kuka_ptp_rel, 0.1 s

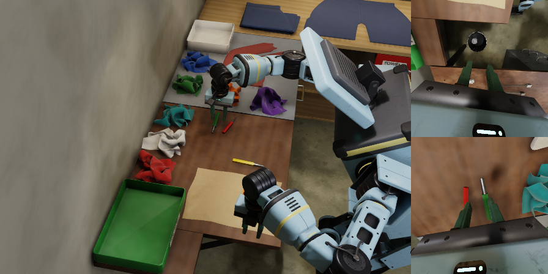R joints 113 33 -80 71 -98 94 -53, 629 -252 60, 0 0 -100, 100 -1 0, 37. L joints 139 76 -93 118 -80 101 -57, 418 387 171, 0 0 -100, -98 17 0, 32. Torso joints 353. Base. Camera 399 1349 1387, 13 -74 -67, -98 -20 3

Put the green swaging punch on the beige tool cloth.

R: PTP_REL {A1 -0.78, A2 -0.13, A3 -0.23, A4 -1.77, A5 -0.41, A6 -1.13, A7 -1.60}
